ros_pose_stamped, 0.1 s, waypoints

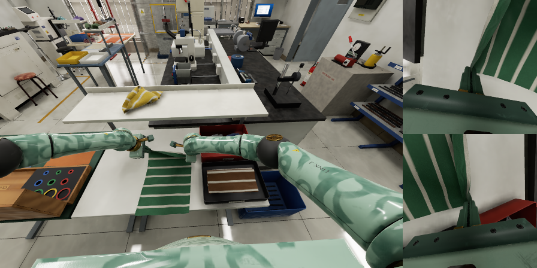R 521 40 69, 37 14 -92, 93 -3 37, 2. L 547 262 87, 37 -16 -91, -93 -3 -37, 2. Base. Head -3 48. Camera 112 -4 687, 67 -3 -74, -5 -100 0
right_pose: {position: {x: 0.5212, y: 0.0400, z: 0.0692}, orientation: {x: 0.693, y: 0.692, z: 0.184, w: 0.085}}
right_gripper: {position: 0.0023}
left_pose: {position: {x: 0.5466, y: 0.2623, z: 0.0872}, orientation: {x: -0.691, y: 0.693, z: -0.191, w: 0.078}}
left_gripper: {position: 0.0019}
base: {forward: 0.0000, left: 0.0000, turn_left: 0.000}
head: {pan: -0.051, tilt: 0.836}

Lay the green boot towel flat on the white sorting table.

right_pose: {position: {x: 0.5327, y: 0.0404, z: 0.0534}, orientation: {x: 0.695, y: 0.692, z: 0.178, w: 0.078}}
right_gripper: {position: 0.0000}
left_pose: {position: {x: 0.5594, y: 0.2622, z: 0.0667}, orientation: {x: -0.693, y: 0.693, z: -0.184, w: 0.075}}
left_gripper: {position: 0.0000}
base: {forward: 0.0002, left: 0.0003, turn_left: 0.000}
head: {pan: -0.054, tilt: 0.838}
